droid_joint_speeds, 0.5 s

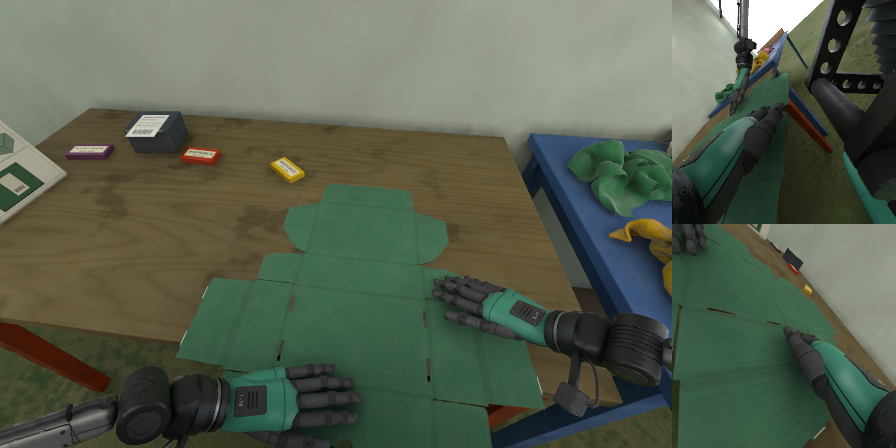R joints 23 91 -62 122 44 -4 18, 362 -268 751, 14 12 -98, 75 63 18, 30, tips 55 104 75, 27 143 98, 4 154 101, -17 144 98, -39 121 88. L joints 24 67 -69 130 69 -25 -40, 235 56 742, 4 -24 -97, -10 96 -25, 29, tips 55 -104 74, 27 -141 99, 4 -154 101, -18 -145 97, -40 -123 85. Torso joints 242. Base. Head -2 40. Camera 139 -4 1293, 68 -3 -73, -3 -100 0

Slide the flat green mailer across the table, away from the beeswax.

[-0.09, 0.12, 0.23, -0.02, 1.24, -0.03, -1.12, 0.76, 0.000, 0.000, 0.000, 0.001, 0.006, -0.006, 0.000, 0.000, 0.000, -0.002, 0.003, -0.003, 0.000, 0.000, 0.000, 0.01, 0.02, 0.02, 0.05, -0.01, -0.02, 0.04, 0.87, 0.000, 0.000, 0.000, 0.000, -0.006, -0.005, 0.000, 0.006, 0.005, 0.000, 0.000, 0.000, 0.000, 0.000, 0.000, 0.000, 0.000, 0.000, 0.000, 0.00, 0.00]
